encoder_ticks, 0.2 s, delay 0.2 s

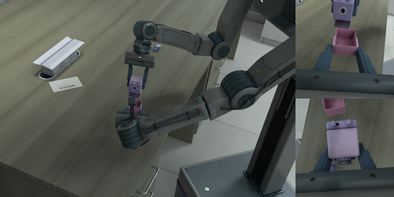R joints 11 1 100 27 -94 -54, 570 -158 134, 26 44 -86, 87 -50 0, 45. L joints 45 -7 25 59 -99 65, 622 -30 115, -40 -85 -34, -91 43 0, 45. Torso joints 851. Camera 1055 957 1013, -35 -71 -61, -93 37 10
2177,2064,3186,2360,979,1432,45,2560,1966,2336,2723,917,2790,45,851

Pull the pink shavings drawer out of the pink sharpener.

2119,2114,3136,2353,1143,1542,35,2561,1966,2333,2723,917,2789,37,851
